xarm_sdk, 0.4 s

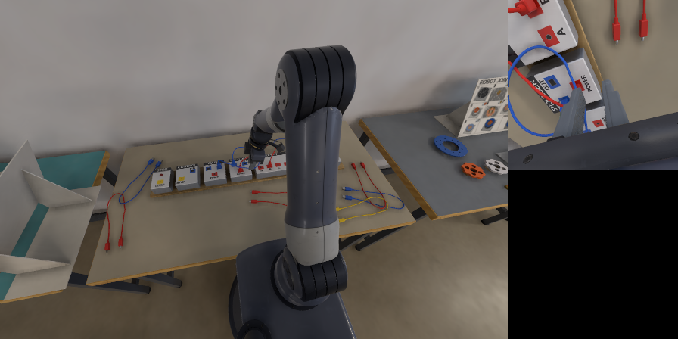R 486 70 146, 2 22 -98, -100 6 0, 23. Base. Head -10 54. Camera 13 141 770, 58 -10 -81, -18 -98 0
arm.set_servo_cartesian([486.4, 69.7, 146.0, -179.8, 12.6, -93.4])
arm.set_gripper_position(177)
base.move(0.0, 0.0, 0.0)
head.move(-10.1, 54.0)

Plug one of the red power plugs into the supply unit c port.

arm.set_servo_cartesian([455.4, 27.0, 134.8, -180.1, 30.2, -96.5])
base.move(0.1, -0.2, 0.0)
head.move(-10.0, 54.1)
